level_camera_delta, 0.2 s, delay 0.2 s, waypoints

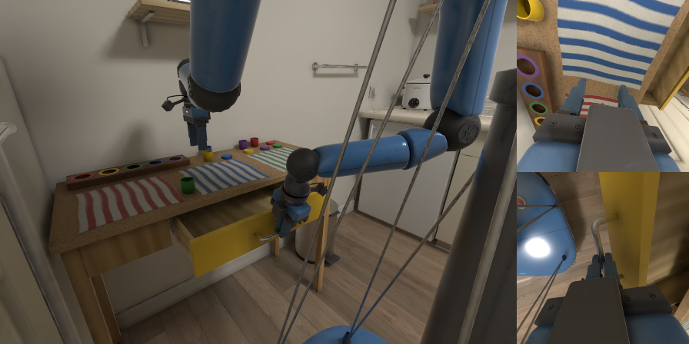R 59 389 568, -17 95 27, -56 -32 77, 10. L -204 196 788, 0 100 0, 58 0 -82, 60. Base. Camera 1078, -1 36 93, 100 2 0

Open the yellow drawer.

R505501485494501500498 L500499499500499500500 B501500500
